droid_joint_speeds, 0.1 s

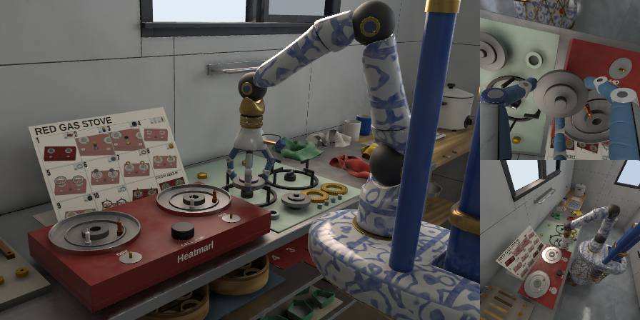R joints -68 11 -45 120 10 53 -53, 381 166 130, 0 0 -100, 34 94 0, 81, tips 0 -47 146, 43 25 146, -42 24 146. Torso joints 464. Base. Camera -425 1045 576, 66 -69 -31, -71 -70 4

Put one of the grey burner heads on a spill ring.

[0.06, 0.47, 0.24, -0.69, 0.30, 0.36, -0.21, 0.53, 0.000, 0.000, 0.000, 0.000, 0.000, 0.000, 0.000, 0.000, 0.000, 0.000, 0.000, 0.000, 0.00]
